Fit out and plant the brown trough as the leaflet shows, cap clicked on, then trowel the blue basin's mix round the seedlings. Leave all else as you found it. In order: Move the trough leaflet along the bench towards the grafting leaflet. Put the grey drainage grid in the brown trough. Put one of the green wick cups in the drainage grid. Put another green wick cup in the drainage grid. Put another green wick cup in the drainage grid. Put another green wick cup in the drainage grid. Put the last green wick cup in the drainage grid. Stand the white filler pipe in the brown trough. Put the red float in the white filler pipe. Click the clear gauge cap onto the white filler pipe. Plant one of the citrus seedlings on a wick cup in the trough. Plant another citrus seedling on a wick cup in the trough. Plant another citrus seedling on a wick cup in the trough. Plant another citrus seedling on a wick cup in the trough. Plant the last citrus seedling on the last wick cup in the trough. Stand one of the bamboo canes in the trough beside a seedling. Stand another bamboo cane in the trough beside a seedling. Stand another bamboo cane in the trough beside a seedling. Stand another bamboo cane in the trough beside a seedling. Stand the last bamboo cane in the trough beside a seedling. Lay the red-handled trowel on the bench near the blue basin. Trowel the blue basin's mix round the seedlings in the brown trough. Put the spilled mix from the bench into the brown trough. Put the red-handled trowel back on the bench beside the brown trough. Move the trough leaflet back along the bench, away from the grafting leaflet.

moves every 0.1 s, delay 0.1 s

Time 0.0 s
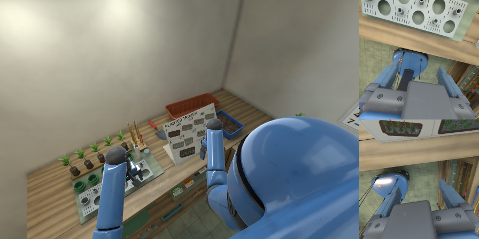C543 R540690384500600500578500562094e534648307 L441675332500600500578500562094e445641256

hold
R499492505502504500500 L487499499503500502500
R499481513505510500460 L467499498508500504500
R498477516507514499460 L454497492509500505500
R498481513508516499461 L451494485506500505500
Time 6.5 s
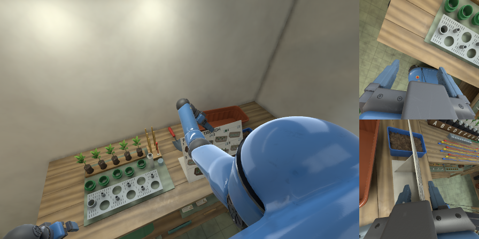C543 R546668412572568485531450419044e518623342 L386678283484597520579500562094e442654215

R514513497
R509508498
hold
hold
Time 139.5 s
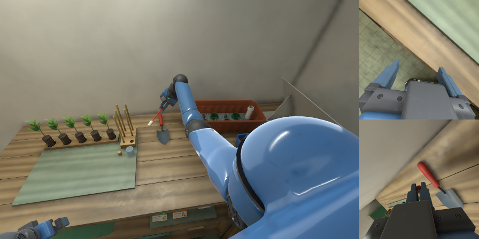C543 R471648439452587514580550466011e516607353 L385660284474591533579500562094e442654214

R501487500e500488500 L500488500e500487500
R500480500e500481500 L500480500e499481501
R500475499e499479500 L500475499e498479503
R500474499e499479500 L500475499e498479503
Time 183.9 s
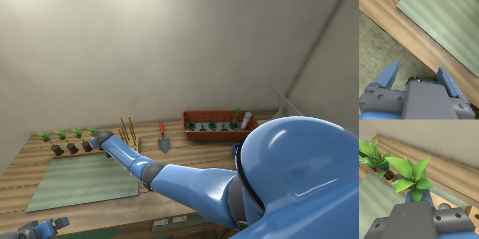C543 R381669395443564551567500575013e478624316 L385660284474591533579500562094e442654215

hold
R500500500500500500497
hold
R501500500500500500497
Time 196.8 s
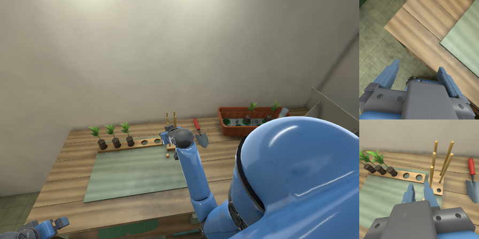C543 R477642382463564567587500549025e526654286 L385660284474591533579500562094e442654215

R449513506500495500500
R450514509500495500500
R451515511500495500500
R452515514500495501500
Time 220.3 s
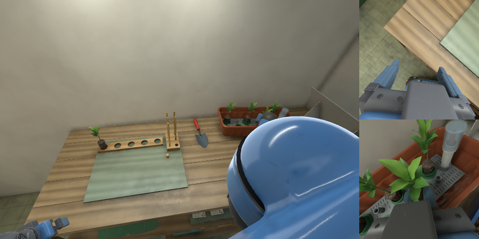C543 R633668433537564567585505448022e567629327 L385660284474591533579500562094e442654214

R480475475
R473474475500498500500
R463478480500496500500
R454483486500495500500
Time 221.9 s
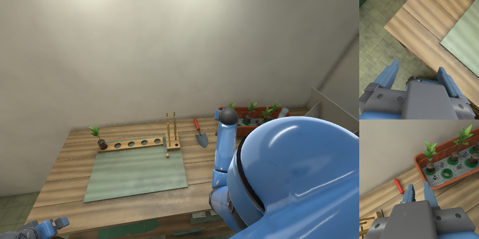C543 R555641415516564575597504476025e536649305 L385660284474591533579500562094e442654215

R446490498500492500500
R446490499500492500500
R446491500500492500500
R446491501500492500500
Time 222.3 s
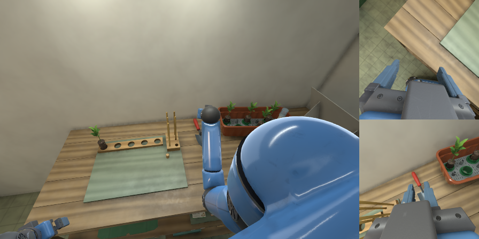C543 R531637414507564576599503488025e530649306 L385660284474591533579500562094e442654215

R446492501500491500500
R446492501501490500500
R446494500501490500500
R446495498500490500500
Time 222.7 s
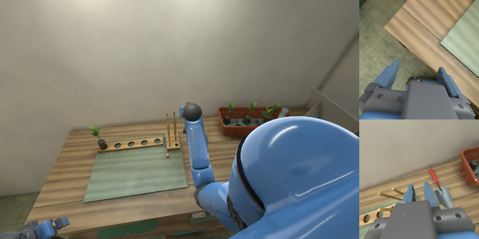C543 R506633414497564577600503501025e523647309 L385660284474591533579500562094e442654215

R445497495500489500500
R445499493500488500500
R446502490500488500500
R447503488500488500500
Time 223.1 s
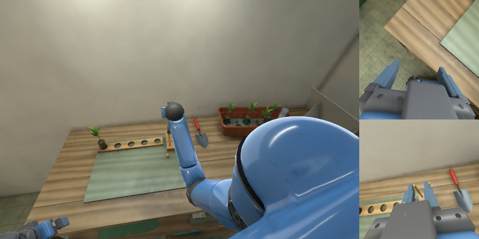C543 R482632413485564576598502517025e516645311 L385660284474591533579500562094e442654215

R447505486500488500500
R447507485500488500500
R448510484500488500500
R449512484500489500500
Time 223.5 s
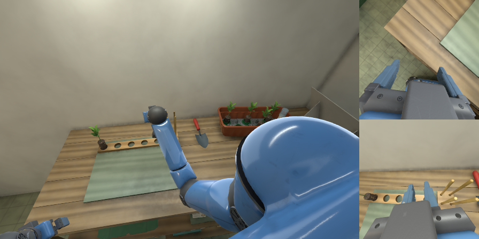C543 R458635407472564572594502535025e509644310 L385660284474591533579500562094e442654215

R450513484500489500500
R450514484500489500500
R450515484500489500500
R450515484500489500500
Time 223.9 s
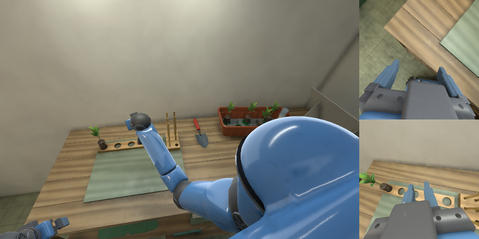C543 R435641400461564566587501550025e503643308 L385660284474591533579500562094e442654215

R451515484500489500500
R451516484500489500500
R451518485500489500500
R452519487500490500500
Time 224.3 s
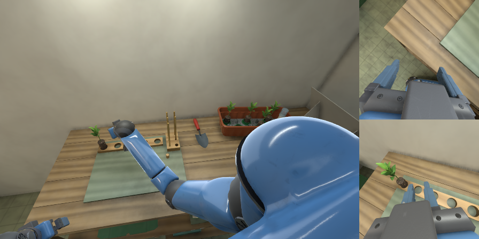C543 R412648393451564559577501564025e496640308 L385660284474591533579500562094e442654215

R455524493500491500500
R460527499500493500500
R477517501500496500500
R494505501
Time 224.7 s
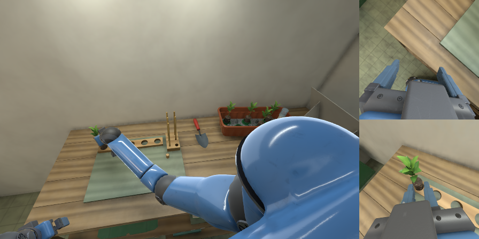C543 R392659390444564552568500574025e487634310 L385660284474591533579500562094e442654215

hold
R502499500
hold
hold
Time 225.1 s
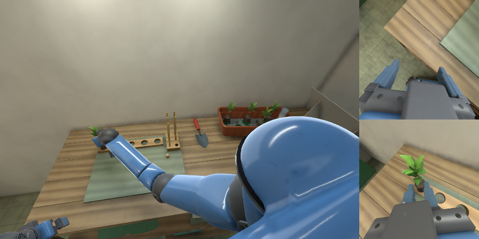C543 R390660390443564551567500574025e486633311 L385660284474591533579500562094e441654215

R494508505
R489515510501499500500
R488515510
R489512509
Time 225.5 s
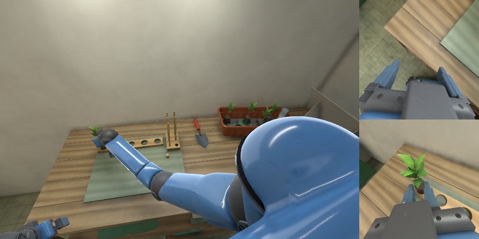C543 R388663392443564551566500575025e484631312 L385660284474591533579500562094e442654215

R490510509
R491510508
R495506505
hold
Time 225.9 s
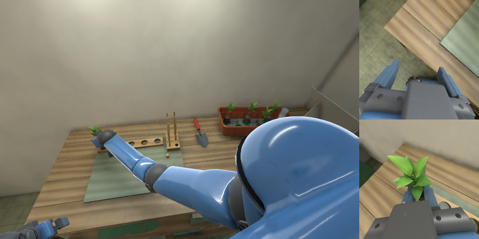C543 R383669396442564551566500575025e479625316 L385660284474591533579500562094e442654215

hold
R500499499500500500497
hold
hold
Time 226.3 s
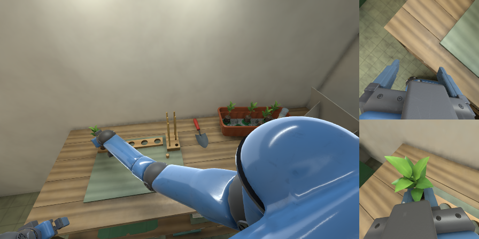C543 R383669396442564551566500575025e479624317 L385660284474591533579500562094e442654215

hold
R500500500500500500497
hold
R501499500500500500497
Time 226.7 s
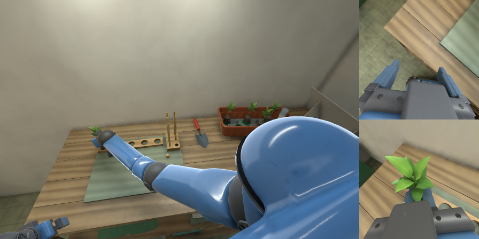C543 R383669396443564551566500575018e479624317 L385660284474591533579500562094e442654215

hold
R500500500500500500497
R500500500
R500499500500500500497
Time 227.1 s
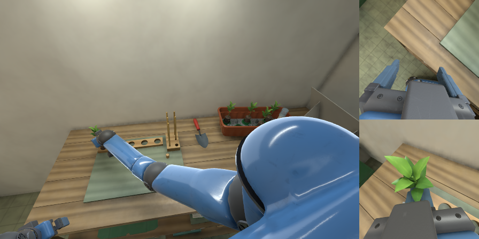C543 R383669396443564551566500575012e479624317 L385660284474591533579500562094e442654215

hold
R500500500500500500497
hold
R500500500500500500497
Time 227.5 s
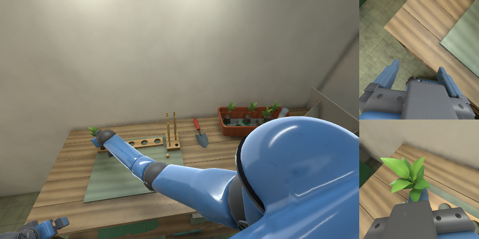C543 R383669396442564551566500575003e479624317 L385660284474591533579500562094e442654215

hold
hold
R500488500500500500507
R501475500
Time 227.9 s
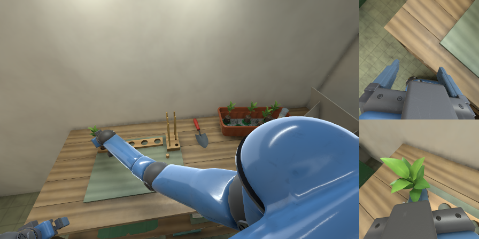C543 R383669396443564551566500575002e479624317 L385660284474591533579500562094e442654215

R503466497
R509465493
R520474484
R528485478
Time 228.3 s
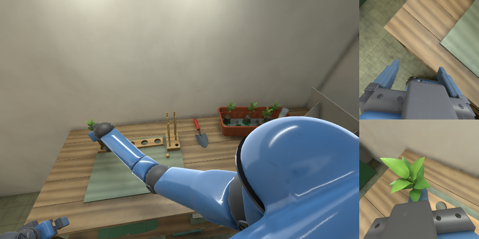C543 R386654394442564551566500575003e481627315 L385660284474591533579500562094e442654214

R520494484
R507498494
hold
hold
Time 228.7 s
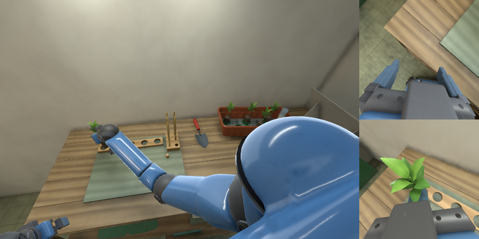C543 R392652388442564551566500575003e487634310 L385660284474590533579500562094e441654215

hold
hold
hold
R501498499
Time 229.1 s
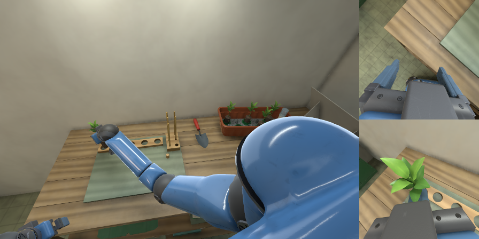C543 R392652388442564551566500575003e487634310 L385660284474591533579500562094e442654214

hold
hold
R500500500
hold
R500498500 L500498500
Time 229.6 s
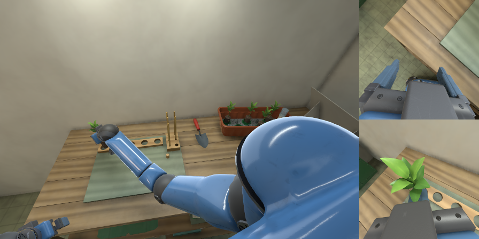C543 R392652388442564551566500575003e487634310 L385660284474591533579500562094e442654214

R500493500e500494500 L500494500e500494500
R500487500e500487500 L500488500e501487499
R501482500e500482500 L501482499e501482499
R501478499e500480500 L501478499e499480501
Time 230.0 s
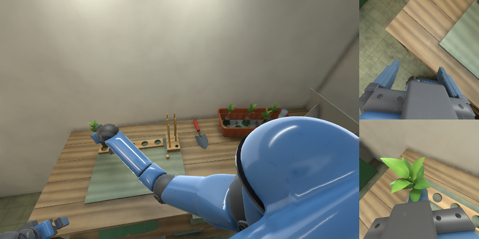C543 R392652388442564551566500575003e487635310 L385660284474591533579500562094e442655215

R501473499e499479501 L500473500e497479503
R500475500e499479501 L500475500e498479502
R500479500e499479500 L500480500e500480500
R500481500e500480500 L500481500e501480499
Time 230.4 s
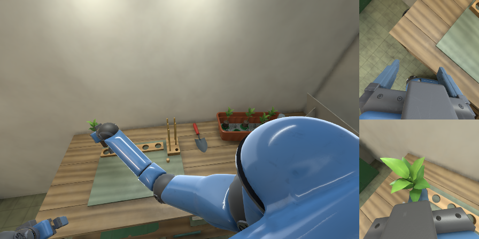C543 R392650388442564551566500575003e487635310 L385658284474590533579500562094e441655216

R500480500e500479500 L500480500e500480500
R500479500e500480500 L501479499e500480500
R500479500e500480500 L501479499e500480500
R500479499e500480500 L500480500e500480500
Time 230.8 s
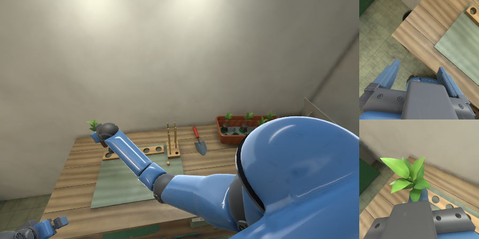C543 R392650388442564551566500575003e487635310 L385658284474591533579500562094e441655215

R501480499e500480500 L500481500e500480500
R501480500e500480500 L500480500e500480500
R500480500e500480500 L500480500e500480500
R500479500e500480500 L500479500e500480500
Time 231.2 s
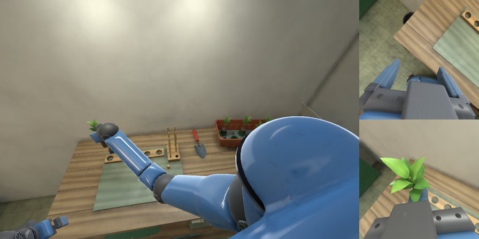C543 R393650388442564551566500575003e487635310 L385659284474591533579500562094e441655215

R500480500e500480500 L500480499e500480499
R500483500e501481500 L500483499e502480498
R500489499e501484499 L501489500e503483496
R501495499
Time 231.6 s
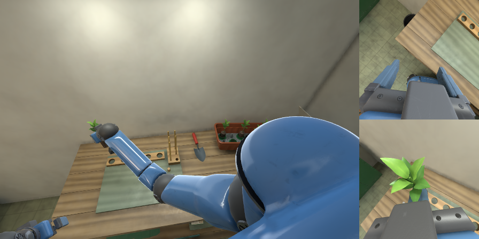C543 R392651388442564551566500575003e487635310 L385659284474591533579500562094e441655215

L500499500
hold
hold
hold
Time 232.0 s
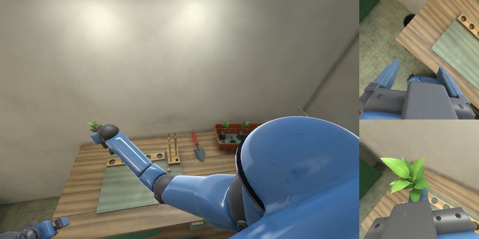C543 R393652388442564551566500575003e487634310 L385660284474591533579500562094e442654214

B500499500
B498496500
B494490500
B490483500
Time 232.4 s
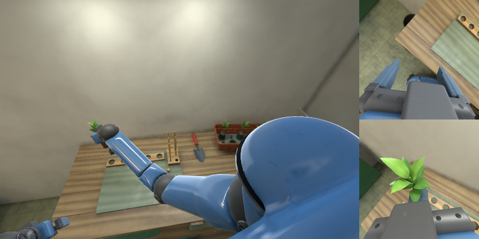C543 R393652388443564551566500575003e487634310 L385660284474591533579500562094e442654215

B486475500
B483469499
B480464499
B478461500
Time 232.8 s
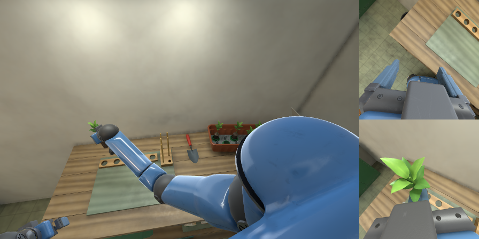C543 R393652388443564551566500575003e485634310 L385660284474591533579500562094e440654214

B477458500
B476457500
B476458500
B477459499
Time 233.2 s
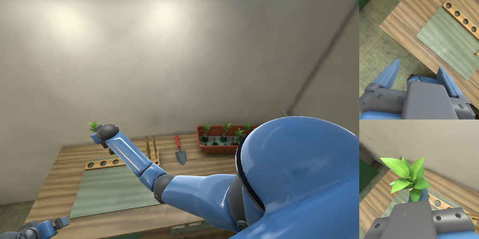C543 R393652388442564551566500575003e485634310 L385660284474591533579500562094e439654214

B479462499
B482467500
R498500500 B485472500
B488478500
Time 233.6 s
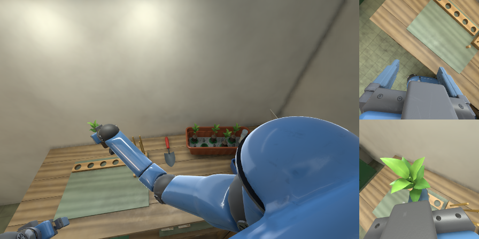C543 R392652388442564551566500575003e484634310 L385660284473590533579500562094e438654214

B492486500
B496494500
hold
hold
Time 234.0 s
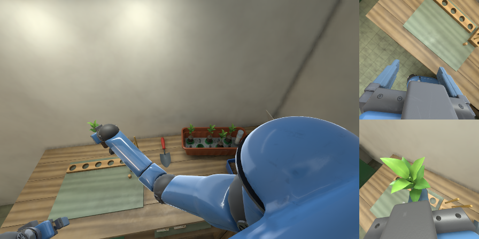C543 R392652388442564551566500575003e486634310 L385660284473590533579500562094e441654214

hold
hold
hold
hold
